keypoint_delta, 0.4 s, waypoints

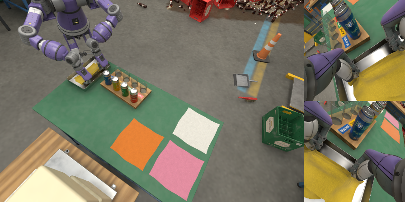R -435 997 792, -28 95 17, 81 32 -49, 0, tips 14 43 123, 23 51 126, 4 53 124, -13 48 122. L -349 1001 918, -28 95 17, -81 -33 48, 0, tips 16 -38 124, 24 -48 125, 4 -45 125, -12 -47 122. Base. Camera 1035, 5 85 53, 100 -6 0

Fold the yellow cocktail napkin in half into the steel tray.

R497499501501499501500499501t503516493i497487494m500498498r500500500 L498497502501501499501500499t501482493i496511495m501505497r500499500 B500500500
